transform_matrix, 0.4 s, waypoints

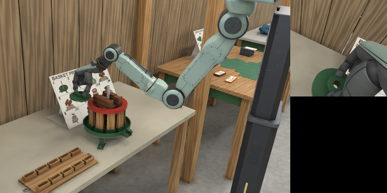R 715 133 271, 8 25 -97, 97 -23 3, 22, tips 20 26 149, 21 81 150, 8 54 76, -14 51 67. Base. Camera -120 1359 930, 34 -84 -41, -91 -41 8
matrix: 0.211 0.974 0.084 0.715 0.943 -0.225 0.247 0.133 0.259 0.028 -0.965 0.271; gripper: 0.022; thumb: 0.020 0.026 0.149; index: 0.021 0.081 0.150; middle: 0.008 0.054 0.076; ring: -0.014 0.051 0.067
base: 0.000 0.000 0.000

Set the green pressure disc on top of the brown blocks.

matrix: 0.210 0.975 0.076 0.668 0.944 -0.222 0.246 0.066 0.256 0.020 -0.966 0.331; gripper: 0.007; thumb: 0.024 0.054 0.141; index: 0.025 0.054 0.141
